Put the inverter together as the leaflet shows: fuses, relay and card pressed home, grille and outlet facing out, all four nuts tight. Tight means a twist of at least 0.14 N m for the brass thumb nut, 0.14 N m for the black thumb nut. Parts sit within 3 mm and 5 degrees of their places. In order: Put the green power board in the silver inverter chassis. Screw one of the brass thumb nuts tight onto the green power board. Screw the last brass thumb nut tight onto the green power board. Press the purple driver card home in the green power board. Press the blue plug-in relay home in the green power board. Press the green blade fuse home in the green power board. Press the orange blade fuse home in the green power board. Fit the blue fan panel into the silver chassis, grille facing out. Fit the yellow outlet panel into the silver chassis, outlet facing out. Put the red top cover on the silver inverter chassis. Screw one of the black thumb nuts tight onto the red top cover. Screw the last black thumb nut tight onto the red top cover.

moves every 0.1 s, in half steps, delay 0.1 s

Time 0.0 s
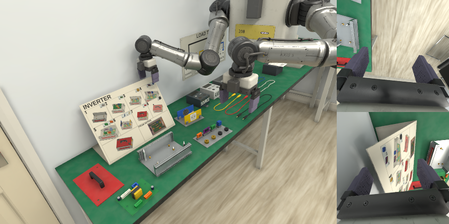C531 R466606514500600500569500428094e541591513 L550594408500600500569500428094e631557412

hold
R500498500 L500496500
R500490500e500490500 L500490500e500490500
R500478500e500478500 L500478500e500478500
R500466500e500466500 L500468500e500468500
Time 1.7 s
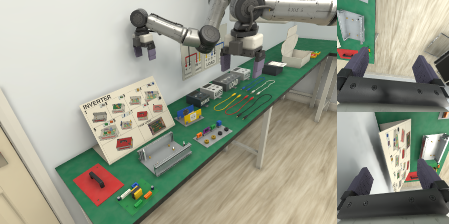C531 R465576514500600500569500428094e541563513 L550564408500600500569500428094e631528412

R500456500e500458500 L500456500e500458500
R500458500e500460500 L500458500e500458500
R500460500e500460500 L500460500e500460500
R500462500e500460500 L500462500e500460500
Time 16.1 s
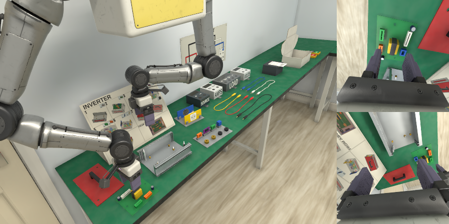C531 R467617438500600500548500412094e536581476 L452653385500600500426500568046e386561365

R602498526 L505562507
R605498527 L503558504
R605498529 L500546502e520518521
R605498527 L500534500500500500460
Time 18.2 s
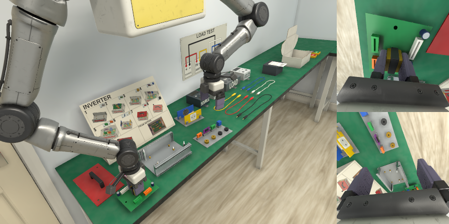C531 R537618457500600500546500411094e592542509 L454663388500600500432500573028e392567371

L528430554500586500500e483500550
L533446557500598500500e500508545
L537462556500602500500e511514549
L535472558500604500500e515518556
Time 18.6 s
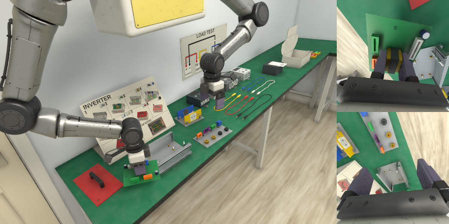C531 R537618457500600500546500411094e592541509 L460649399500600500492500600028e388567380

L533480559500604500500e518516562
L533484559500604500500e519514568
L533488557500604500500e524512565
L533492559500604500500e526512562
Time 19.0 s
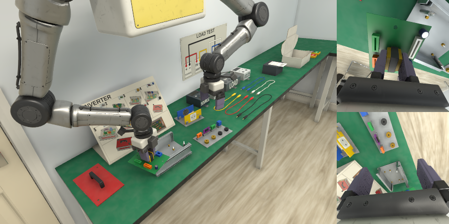C531 R537618457500600500546500411094e592542509 L467645412500600500564500577024e391570394

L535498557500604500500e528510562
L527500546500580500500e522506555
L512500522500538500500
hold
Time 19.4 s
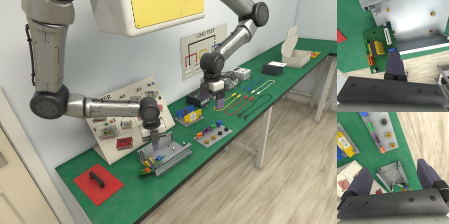C531 R537618457500600500546500411094e592542509 L473644422500600500597500523000e397572407

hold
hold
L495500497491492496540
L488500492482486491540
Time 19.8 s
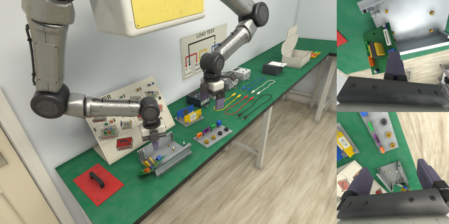C531 R537618457500600500546500411094e592542509 L473644422500600499597500523000e397572408

L480502490477480488540
L479504488473476487540
L481504487473474485540
L482504491472474483540
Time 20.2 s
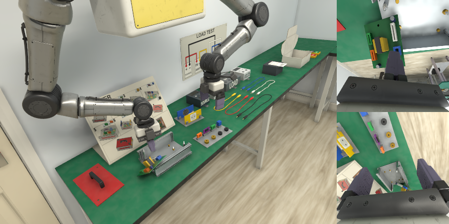C531 R537618457500600500546500411094e592542509 L469645420511598482592497538000e392570406

L480506490474472480540
L480506492474472478533
L482506489476474478500
L482508491478472478500
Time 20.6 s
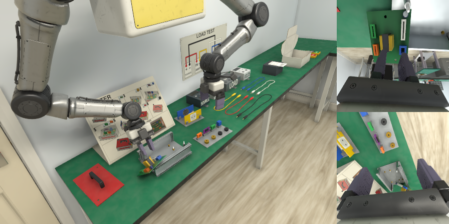C531 R537618457500600500546500411094e592542509 L465646418530590467582493557032e386567402

L484510491478472478500
L484510491479474477500
L489506496486480482500
L491504498492488489500
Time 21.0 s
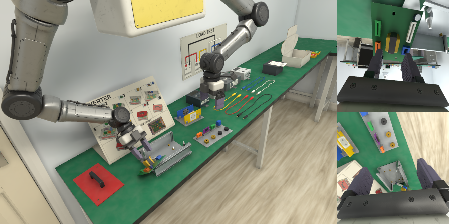C531 R537618457500600500546500411094e592542509 L461648416551577463567491573042e383565397

L496502499495494495500
hold
hold
hold
L504516499
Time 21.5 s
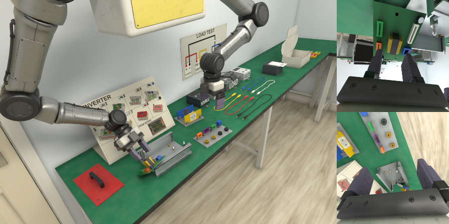C531 R537618457500600500546500411094e592542509 L461648415555574463564490576042e382564395

L506532499
L511538496
L515534493
L515526491502502500500
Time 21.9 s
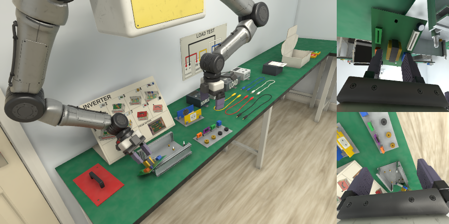C531 R537618457500600500546500411094e592542509 L462654415555574463564491576042e385567396

L513518492502502500460
L507510495500500500460
L502506498500500500460
L500502500
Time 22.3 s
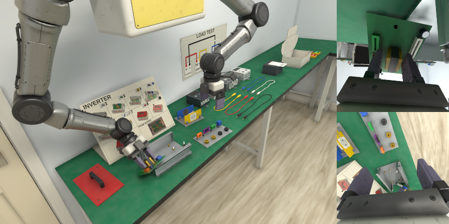C531 R537618457500600500546500411094e592542509 L465658413555574463565490576042e389569396

hold
L500500500500500500467
L500500500
hold
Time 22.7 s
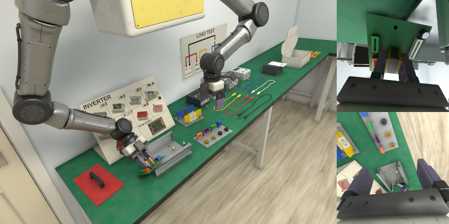C531 R537618457500600500546500411094e592542509 L465658413555574463565490576028e389569396

hold
L500476500
L500452500500500502500
L496442501511502514500
L494442501522506529500
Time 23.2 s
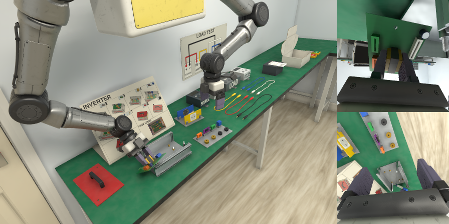C531 R537618457500600500546500411094e592542509 L465653413555575463565490576028e386567395

L494456503529518535500
L495474505531530537500
L500486512533538533500
L505490517529546527500
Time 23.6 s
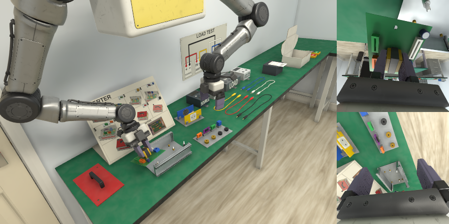C531 R537618457500600500546500411094e592542509 L463644414530592474576493565028e383565394

L510492522526550522500
L515494528526552518500
L522496530523556512500
L524498532520558508500e531512545
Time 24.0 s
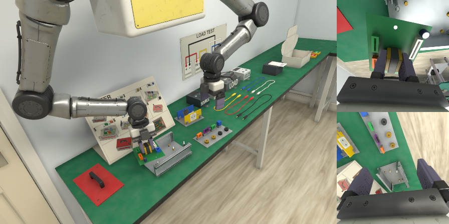C531 R537618457500600500546500411094e592542509 L465642419507599488594497533028e388568403

L527500536515558505500e531512533
L529502533511558502500e529510527
L531504535504558499500e531506535
L533504537502560500500e531502547
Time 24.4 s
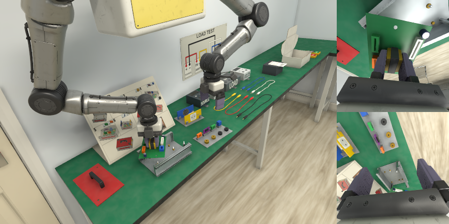C531 R537618457500600500546500411094e592542509 L471643426499600499599501489028e395570412

L534506538500560500500e534504542
L534508538500560500500e535502546
L535514536500560498500e537496558
L533518537500556500500
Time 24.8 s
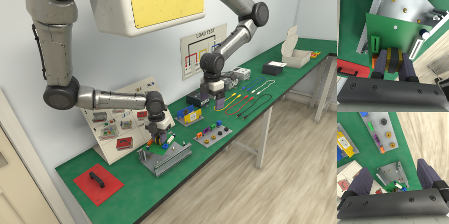C531 R537618457500600500546500411094e592542509 L478644434499600500585500447028e402571421

L524522528500540500500
L513524516500524500500
L505516503
L502504500
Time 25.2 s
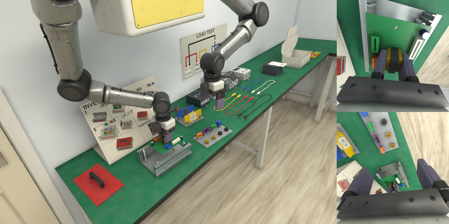C531 R537618457500600500546500411094e592542509 L483649440499600500564500423028e409570431

hold
hold
R498524498500488500460 L489512494
R494552499500478500460 L479528486500502498500
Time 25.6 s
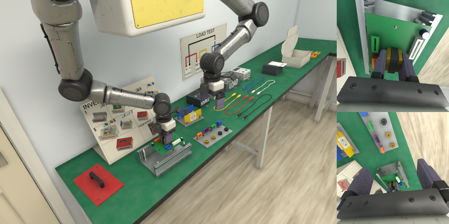C531 R537618457500600500546500411094e592542509 L483650440499600500563500423028e410570431

R491580498500480500460 L481542485
R495596497500486500500 L482554489
R500602498500490500460 L493550493
R502598502500494500460 L504526499502500502500
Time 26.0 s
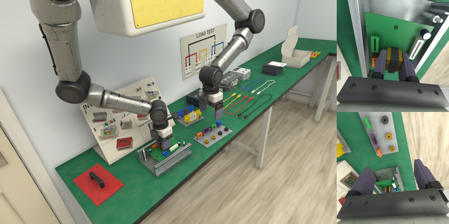C531 R535634456500600500557500418078e587549506 L480659438500600500563500422028e410571429

R498584500500498500465 L498510502
R498566498 L498502500
R500546500
R500530502
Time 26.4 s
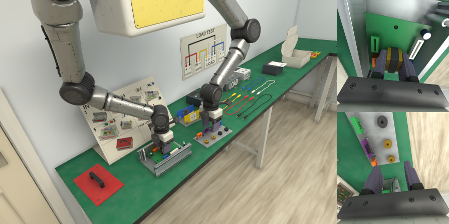C531 R535653456500600500560500420042e582556502 L480662438499600501563501422028e412572428

R500516500
hold
hold
hold
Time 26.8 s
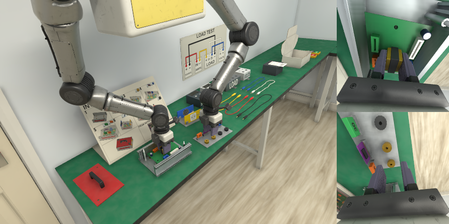C531 R535657456500600500559500420034e580558500 L480662438500600501563501422028e412572428

L502502500
L502508500
L502512500500500498500
L502516500
R500500500 L500522500
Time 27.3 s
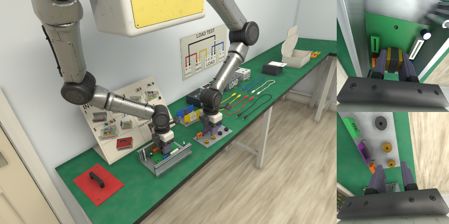C531 R535657457500600500559500420034e580558500 L480663438498600498563499422028e413572428

L500526498
hold
hold
hold
L499510496
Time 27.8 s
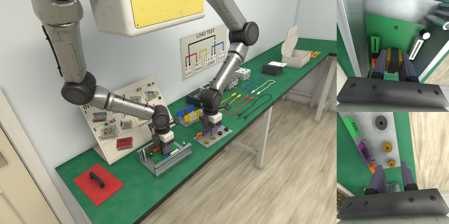C531 R535657457500600500559500420034e580558500 L480664438499600499563499422028e413572428

L499498496
L500486498
L498478498
L498482502
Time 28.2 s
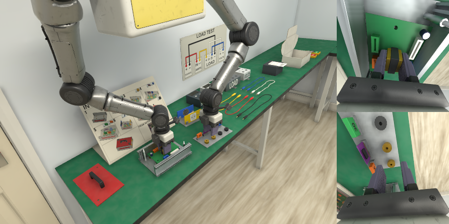C531 R535657456500600500559500420034e580558500 L480662437500600500563500422028e412573428

hold
hold
hold
L500502500498500502500
L500506500498498502500
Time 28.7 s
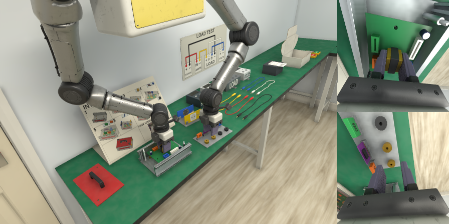C531 R535657457500600500559500420034e580558500 L480660438500600500563500422028e411572428

L500508500
L500508500
L500506500
hold
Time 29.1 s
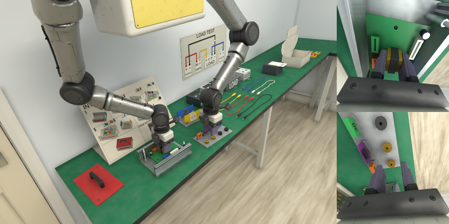C531 R535657457500600500559500420034e580558500 L480662438499600500564500423028e412572428

hold
hold
L500502500500500502500
L500506498
L500510498
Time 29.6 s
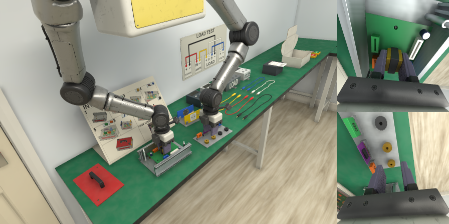C531 R535657457500600500559500420034e580558500 L480663438499600500564501423028e412572428

L500512500
L500514502
L500514502
hold
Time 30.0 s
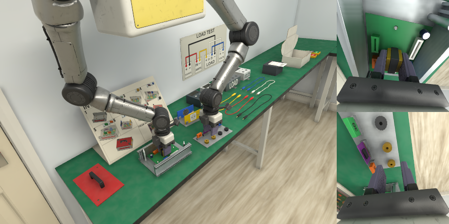C531 R535657457500600500559500420034e580558500 L480666438498600500564501423028e414573427

hold
L500500500
hold
R498502500 L500502500500500500510
R485510497
R475520495500498500500e475522497
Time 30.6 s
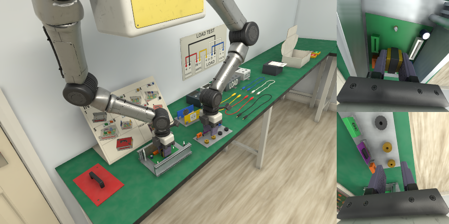C531 R535657457500600500559500420034e580558500 L480667438499600499563500423028e415573427

R475538495
R485550497
R493546497
R500536500500500500480
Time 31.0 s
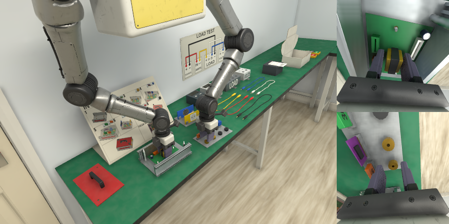C531 R531666456500600500560500420034e574563498 L480667438498600499563501423038e415573427

R500522500
hold
R500500500
hold
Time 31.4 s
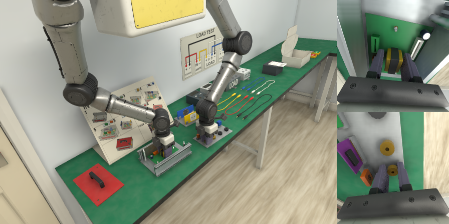C531 R530670455500600500560500420021e572566496 L480667438498600499563501423038e415573427

hold
R500500500
R500500500500500500504
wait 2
R500474500 L498472498
R498446498500494500500 L491446496500494500496
R480432490500464500500 L463434489500476500500e432486476
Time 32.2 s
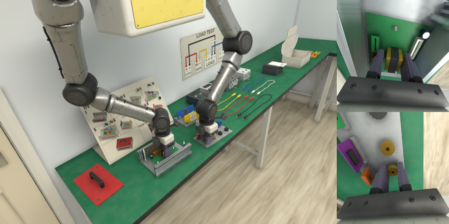C531 R530668456500600500560500420021e573565496 L480665437498600499563500423038e413573427

R459432479500430500500 L432438474500456500500e411492425
R440446471500406500500 L404452463500440500500e402488398
R435464467500394498500 L397468458500432500500e407480395
R433476468500388500500 L395480461500430500500
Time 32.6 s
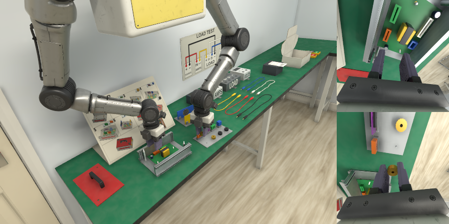C531 R523654452500600500589500454021e570564503 L468652432499600499583500444034e396570415

R433482468500388500500 L393488459500430500500
R435486467500390500500e394532522 L393496459500430500500
R435490467500390500500 L393500459500430500500
R435494469500388498500 L393502459500430502500
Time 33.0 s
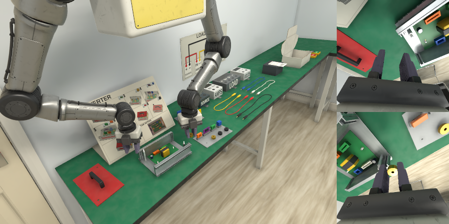C531 R509650444500600500594500534021e550572508 L445649424500600499600500493034e380563393

R435494467500388498500 L395504459502430502500
R435496467498390500500 L395508459502430500500
R435498469498390500500 L397512460500432500500
R435498469500390500500 L409516468500440500500
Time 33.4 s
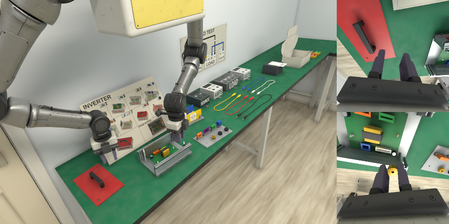C531 R495648437500600500538500593021e523576509 L422650414500600499590500544034e372553374

R435500469500390500500e394492477 L428518473500452500500
R437502467500390498500e423494468 L458524483500472500500
R441504468500392498500e418490466 L489526496
R444506474500404500500e411482470 L502518502
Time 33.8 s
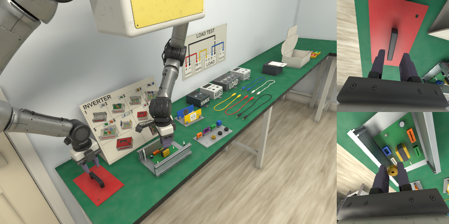C531 R481649430500600500457500590021e501574504 L406654408501600499569500573034e370548366

R453510478500422500500
R475518486498454500500
R493524495
R502518502500498500500
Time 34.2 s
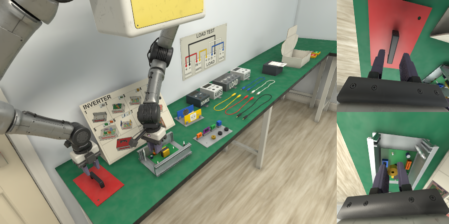C531 R472651425500600500416500554021e485571498 L406656408500600499568500573034e371549367

hold
hold
hold
R500520498
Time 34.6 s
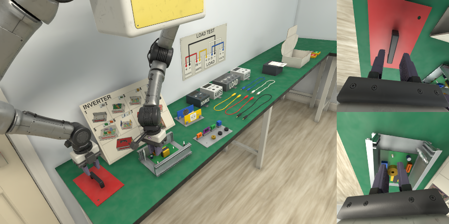C531 R472654425500600500415500553021e485571497 L407656409500600499569500573034e371549367

R498538498
R498544498
R500540500
R500530500
